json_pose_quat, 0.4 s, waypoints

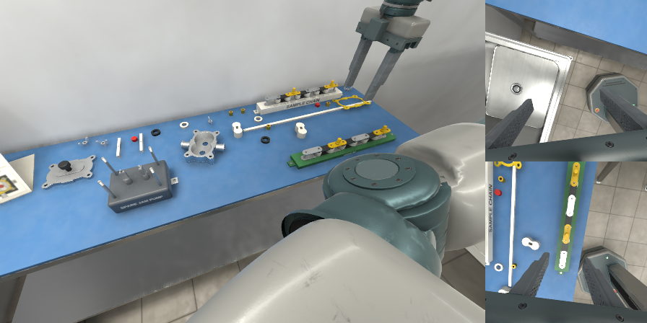R 239 -621 260, 0 0 -100, -91 42 0, 65. L 450 474 306, 0 0 -100, 0 -100 0, 128. Base. Head -44 49. Camera 107 -54 531, 46 -45 -76, -70 -72 0
{"right": {"position": [0.239, -0.621, 0.260], "rotation": [0.000, 0.537, -0.844, -0.001], "gripper": 0.065}, "left": {"position": [0.450, 0.474, 0.306], "rotation": [0.000, 1.000, 0.001, -0.001], "gripper": 0.128}, "base": [0.000, 0.000, 0.000], "head": [-0.773, 0.863]}

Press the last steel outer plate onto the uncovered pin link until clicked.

{"right": {"position": [0.239, -0.626, 0.268], "rotation": [0.001, 0.537, -0.844, 0.000]}, "head": [-0.770, 0.863]}
